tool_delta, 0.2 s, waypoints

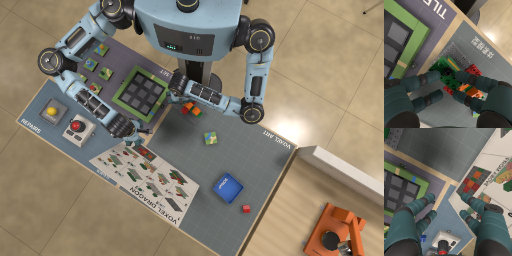R -249 958 122, 0 100 0, -7 0 -100, 46, tips 19 -31 131, 19 31 131, -19 31 131, -19 -31 131. L -59 1035 298, 0 100 0, 100 0 9, 20, tips 19 18 109, 19 -19 109, -19 -16 108, -19 15 108. Base. Camera 1115, -1 99 15, 100 1 0

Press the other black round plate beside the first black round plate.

R500500500499501501499i500500500m500499500r500500500 L500501501500500500501t500501501i500501500m500498500r500502500 B500500500
